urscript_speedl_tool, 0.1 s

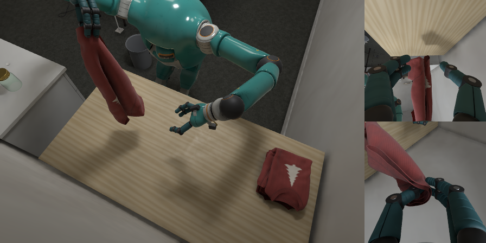R -242 400 463, 24 52 -82, 60 -74 -29, 0, tips 0 -7 143, 12 8 146, -12 8 146. L -13 695 349, -71 69 15, -33 -13 -94, 59, tips 0 39 145, 12 -38 146, -12 -38 146. Base. Camera 950, 1 90 44, 100 -1 0

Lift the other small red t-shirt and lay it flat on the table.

speedl(in_tool([0.000, 0.000, 0.000, 0.00, 0.00, 0.00]), a=5) # right
rq_move(255) # right
set_thumb([0.000, 0.000, 0.000]) # right
set_index([0.000, 0.000, 0.000]) # right
set_middle([0.000, 0.000, 0.000]) # right
speedl(in_tool([0.000, 0.000, 0.000, 0.00, 0.00, 0.00]), a=5) # left
rq_move(134) # left
set_thumb([0.000, 0.000, 0.000]) # left
set_index([0.000, 0.000, 0.000]) # left
set_middle([0.000, 0.000, 0.000]) # left
set_base([0.000, 0.000, 0.00])
